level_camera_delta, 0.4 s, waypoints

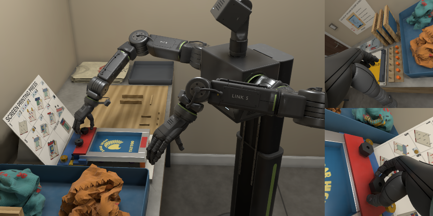R -350 847 1346, 2 100 2, -80 3 -61, 42, tips 13 12 104, 20 66 105, 5 66 105, -9 34 55, -18 33 49. L -2 601 832, 0 100 0, 89 0 45, 81, tips 13 10 103, 18 -89 104, 3 -90 105, -11 -90 102, -24 -88 86. Base. Camera 962, -1 48 88, 100 2 0

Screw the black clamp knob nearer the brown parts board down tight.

R497498499497434501501t500500500i500500500m500500500r500500499l500499501 L500500500 B500500500
